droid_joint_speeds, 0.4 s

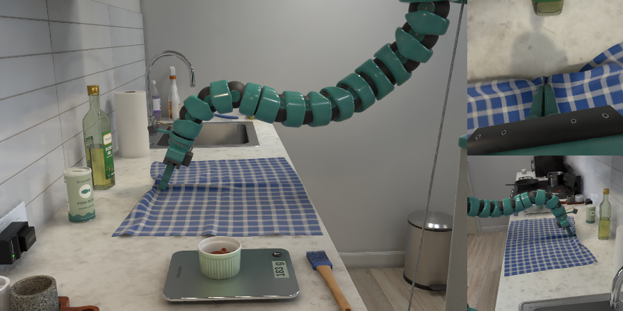R joints 76 16 -24 13 -30 -28 -2, 606 -678 931, 29 -29 -91, -71 -71 1, 2. Torso joints 781. Camera 1352 334 1327, -69 -68 -25, -70 72 -2

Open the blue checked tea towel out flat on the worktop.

[-0.04, 0.00, -0.02, 0.05, -0.02, -0.02, -0.05, 1.00, 0.000]
